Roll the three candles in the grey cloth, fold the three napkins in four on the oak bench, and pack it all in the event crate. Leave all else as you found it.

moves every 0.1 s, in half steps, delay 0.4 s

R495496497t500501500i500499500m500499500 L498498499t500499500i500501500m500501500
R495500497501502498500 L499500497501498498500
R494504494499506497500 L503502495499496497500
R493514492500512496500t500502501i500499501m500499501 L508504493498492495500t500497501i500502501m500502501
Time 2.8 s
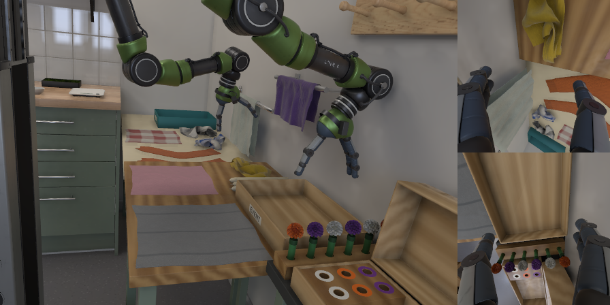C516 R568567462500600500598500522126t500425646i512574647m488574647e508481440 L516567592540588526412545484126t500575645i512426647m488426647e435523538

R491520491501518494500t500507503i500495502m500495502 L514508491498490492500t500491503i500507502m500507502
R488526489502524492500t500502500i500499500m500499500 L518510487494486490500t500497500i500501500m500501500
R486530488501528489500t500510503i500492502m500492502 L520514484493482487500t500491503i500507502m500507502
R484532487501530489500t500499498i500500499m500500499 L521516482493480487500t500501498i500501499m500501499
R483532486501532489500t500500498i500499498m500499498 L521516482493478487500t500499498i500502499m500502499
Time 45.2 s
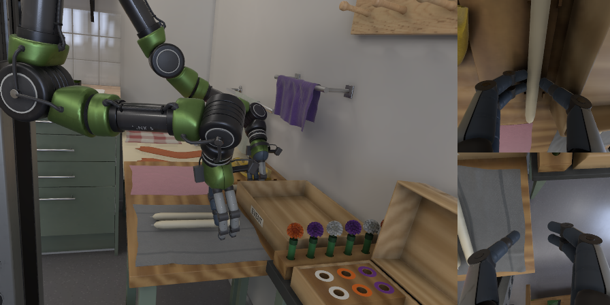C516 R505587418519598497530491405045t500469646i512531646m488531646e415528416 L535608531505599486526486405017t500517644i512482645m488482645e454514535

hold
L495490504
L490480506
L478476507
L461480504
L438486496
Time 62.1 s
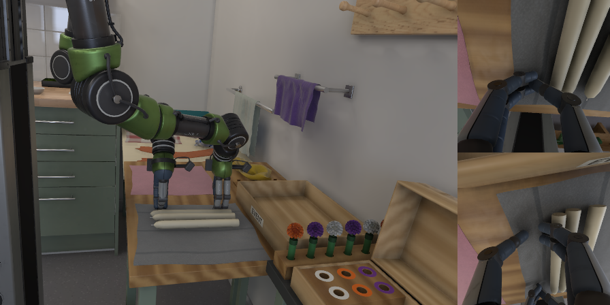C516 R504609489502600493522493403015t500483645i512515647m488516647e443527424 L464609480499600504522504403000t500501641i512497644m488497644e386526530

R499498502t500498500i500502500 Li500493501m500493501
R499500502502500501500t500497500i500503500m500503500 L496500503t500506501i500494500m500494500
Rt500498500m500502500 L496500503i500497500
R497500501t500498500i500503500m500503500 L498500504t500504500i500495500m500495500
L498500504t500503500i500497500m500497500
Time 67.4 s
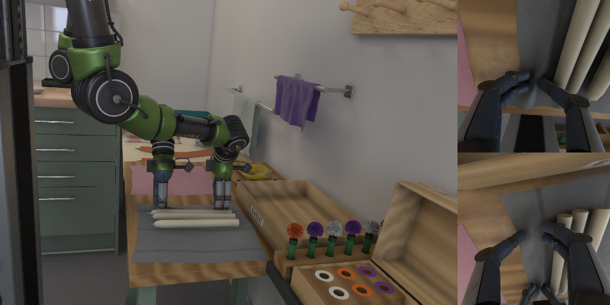C516 R504609490501600497522497403024t500479645i512520647m488520647e443527424 L464610481500600503522503403012t500514643i512485645m488485645e386526530

R500502496m500497500 L498506495t500502501i500501500
R500504496t500501501 Lt500497499i500505498m500505498
Rt500498502i500501501m500501501 Lt500492497i500508497m500509497
R499506497t500497503m500502502 L499504497t500492497i500508497
Rt500496503i500502502m500503502 Lt500495499i500505499
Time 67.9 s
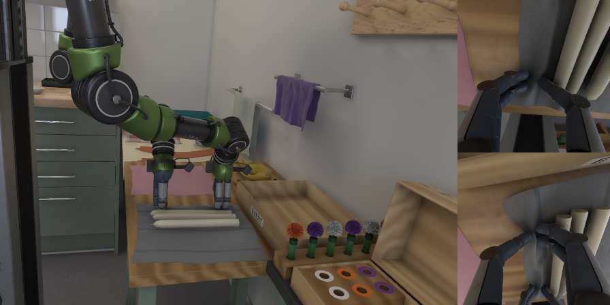C516 R504610489501600496522496403002t500491641i512511644m488511644e443527423 L464610481499600503522504403015t500516644i512483646m488483646e386526530

Rt500495503i500503502 L501502498t500499500i500501500m500501500
L500504500t500502501i500499501m500499501
R498506499 Lt500503502i500498502m500498502
L500506500t500504503i500497502m500497502
Lt500504503
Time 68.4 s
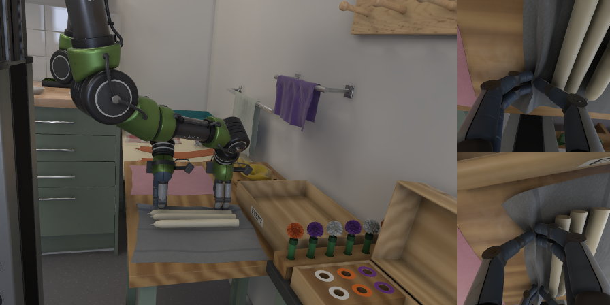C516 R505610489501600497522497403000t500492642i512510644m488510644e443527423 L464610480499600504522504403000t500508641i512491644m488491644e387526530

Rt500495502
Rm500503501
Lt500505502i500497502
Lm500497502
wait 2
Rt500495502 L497506501
R497506496t500494502i500503501 Lt500505502i500496501m500496501
Rt500494503i500503502m500502502 L498504499
R497504496t500493503i500503502
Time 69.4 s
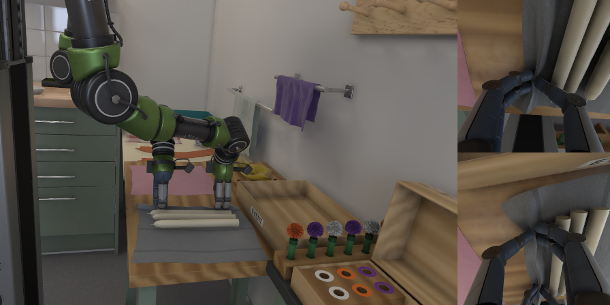C516 R505610489501600497522496403002t500491643i512510645m488511645e443527423 L464610480499600504522504403002t500510643i512491645m488490645e387526530

Rt500497502i500501501m500501501 Lt500503501i500499501m500499501
R497506496t500504499i500495499m500496499 L499504497t500497499i500504499m500504499
R497506496t500510496i500491497m500491497 Lt500491496i500508497m500509497
Rm500492497 Lt500488494i500510496m500510496
Rt500508496i500493497m500493497 Li500508497m500508497
R497504496t500506498i500494498m500495498 Lt500492497
Rt500505498i500495498 L498502499
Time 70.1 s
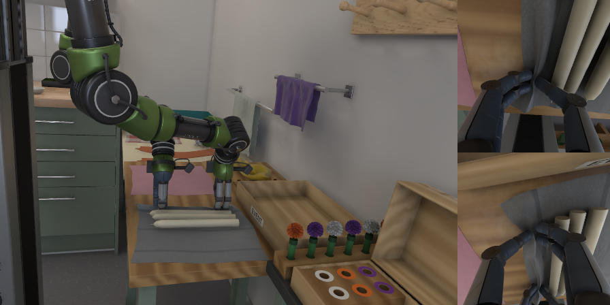C516 R505610489501600497522497403004t500490644i512511646m488511646e443527423 L464610480499600504522504403004t500510643i512489645m488489645e387526530

Ri500496499m500496499 L498504499
Rt500504499m500497499 Li500507498m500507498
Ri500497499
R499506497t500508497i500493498m500494498 Lt500492496
Rt500510495i500491496m500492497 Lt500491496m500508497
Rt500510495m500491497 L498504499i500508497
hold
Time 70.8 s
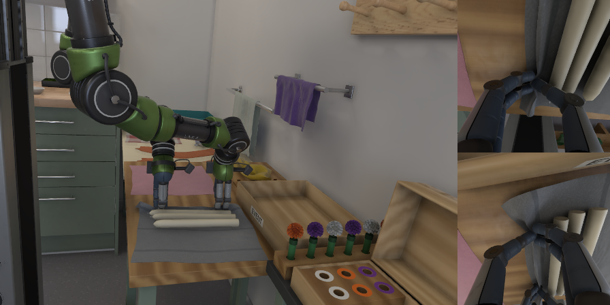C516 R505610488501600496522496403000t500495643i512507645m488507645e443527423 L464610480499600504522504403000t500505642i512494644m488493644e387526530

R496504498t500510495
hold
hold
L498504499
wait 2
R499502497 L498502499
R497498496 L498498499
R497494496 L499494497
R497490496 L498488495
R500486496 L499484493
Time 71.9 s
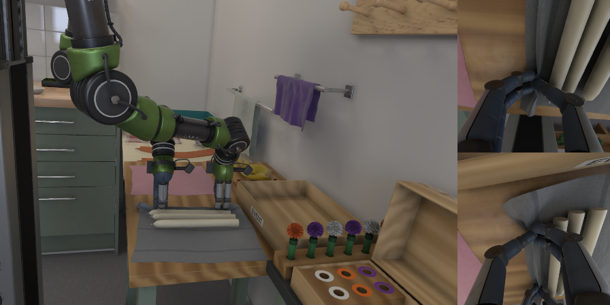C516 R505610488501600496522496403000t500495642i512506645m488506645e443527423 L465610480499600504522504403000t500505642i512494644m488493644e387527530

R499482493 L498482490t500490496m500508497
R501482489 L499484488
R501482489 L500484487
R502484488 L503484486t500490495i500509496m500509496
R502484488 L504484484
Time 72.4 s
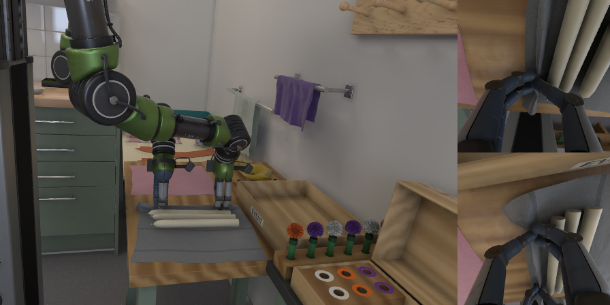C516 R505608487501600496522496403000t500495642i512506645m488506645e442528422 L465608479499600504522504403000t500505642i512494644m488494644e387526530

R501484485 L502484483
R502486483 L502486483
R502488483 L502488483
R502492483 L502490483
R502494483 L501492482
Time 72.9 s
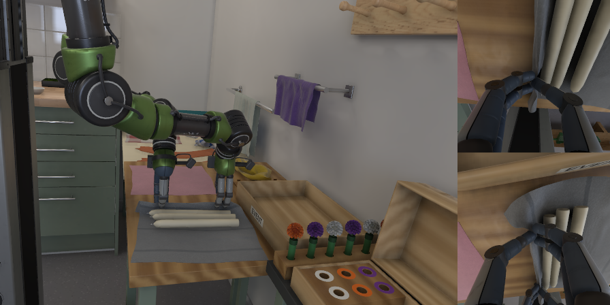C516 R505605485501600496522496403000t500495642i512506645m488506645e441528421 L465605476499600504522504403000t500505643i512494645m488493645e388527531

R503496481 L501494480
R503496481 L503496481
R503496481 L503498481
R501496480 L501498480
R501498480 L502498479
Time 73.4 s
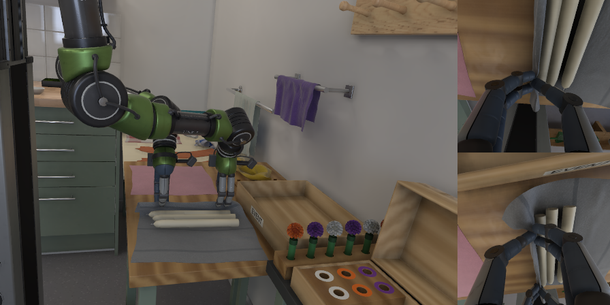C516 R506603481501600496522496403000t500495642i512506645m488506645e439528419 L466603472499600504522504403000t500505643i512494645m488493645e390527530

R501498480 L503498481
R502498483 L502498483
R503498486 L501498485
R501500489 L501498489
hold
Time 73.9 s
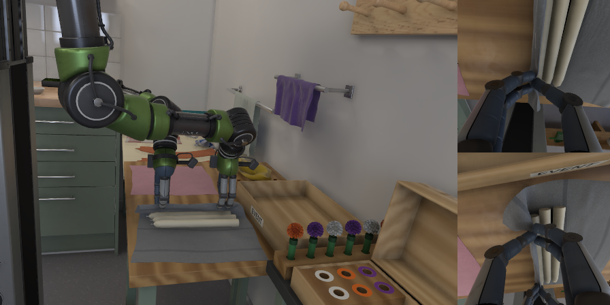C516 R507602477501600496522496403000t500495642i512506645m488506645e438528418 L467602468499600504522504403000t500505643i512494645m488493645e393527530

L499500497
hold
hold
hold
hold
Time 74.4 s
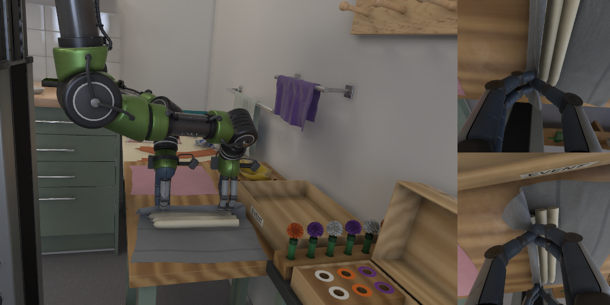C516 R508602474501600496522496403000t500495642i512506645m488506645e438528418 L468602466499600504522504403000t500505643i512494645m488493645e395528529

hold
R499498497 L499498497
R500498496 L498498495
R501498489 L500500491
R502498488 L499500488
R502498483 L501500485
R503498481501500498500 L503498481
R503500481 L503500481
R504500480 L501500480
R503500481 L501500482
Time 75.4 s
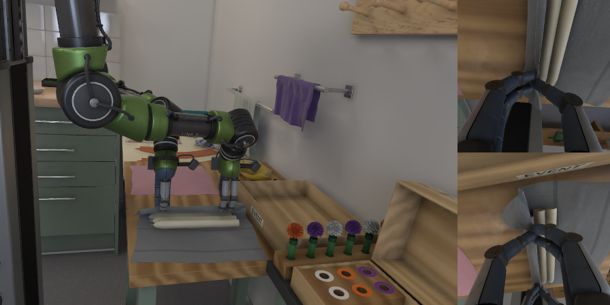C516 R508602473501600496522496403000t500495642i512506645m488506645e437528417 L468602464499600504522504403000t500505643i512494645m488493645e396528528

R503498481 L501500480
R503500481 L503500481497500501500
R502500479 L503502481
R501502480 L502502483
R502502483 L501502485
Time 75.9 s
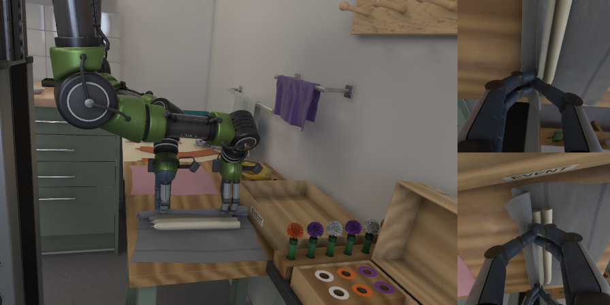C516 R509602469501600497522497403000t500495642i512506645m488506645e436529416 L469602460499600504522504403000t500505643i512494645m488493645e398528527

R502502488 L499502488
R500502491 L500500491
hold
L499500497
hold
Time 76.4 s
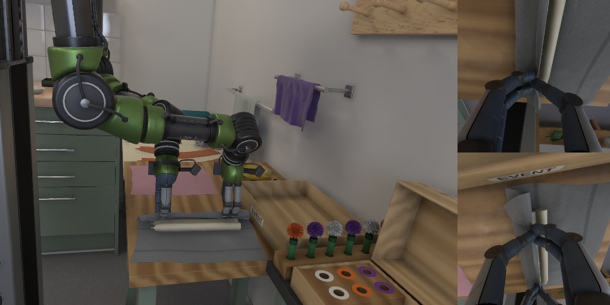C516 R510602465501600497522497403000t500495642i512506645m488506645e436529416 L470603456499600503522503403000t500505643i512494645m488493645e401529525

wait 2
Rt500509496i500492497m500493497 Lt500491496i500508497m500508497
Rt500503499i500497499m500497499 Lt500497499i500503499m500504499
Rt500493502i500505501m500505501 Lt500507502i500495501m500496501
Rt500491503i500507502m500507502 Lt500510503i500493502m500493502
Rt500490503i500508502m500508502 Lt500510503i500492502m500492502
Rt500495501i500504501m500504501 Lt500505501i500496501m500495501
Rt500495500i500505500m500505500 L497498501t500505500i500495500m500495500
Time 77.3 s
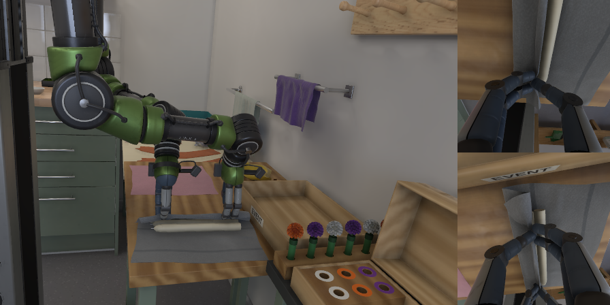C516 R510603464501600497522497403000t500495643i512506645m488506645e435529416 L470603455499600503522503403000t500505643i512494645m488493645e401529525

R499498502t500497500i500503500 Lt500503500i500497500m500497500
R498494504t500495500i500505500m500505500 L498494504t500505500i500495500m500495500
R497490505 L498492504m500497500
R496484507t500496500i500505500m500504500 L498486508t500504500i500495500m500496500
R495478509m500503500 L497478510i500497500
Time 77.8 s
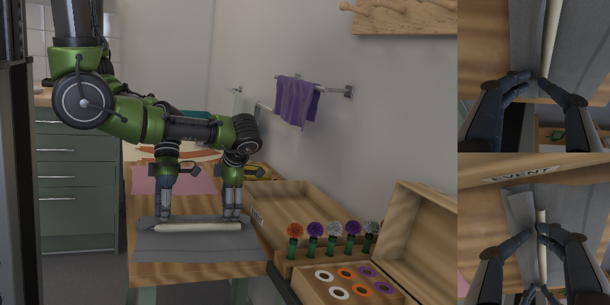C516 R510603464501600497522497403012t500485645i512514646m488514647e435529416 L470603455499600503522503403012t500515645i512486647m488486647e401529525

R495470513t500497500i500503500m500503500 L495470513t500503500i500497500m500497500
R493464517 L493464517
R493464517 L493464517
R496468516 L493468517
R496478512 L496478512
